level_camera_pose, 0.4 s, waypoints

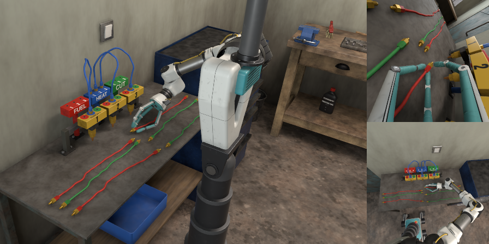R -144 910 1371, -57 50 -65, -82 -44 38, 22, tips 0 -13 200, 22 13 200, -12 6 199. Base. Camera 929, 4 53 85, 100 -8 0
R464727593443550435418456538022t500500500i500500500m500500500 B500500500

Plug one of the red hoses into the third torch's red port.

R464727593443550435418456538014t500501500i494496499m503499499
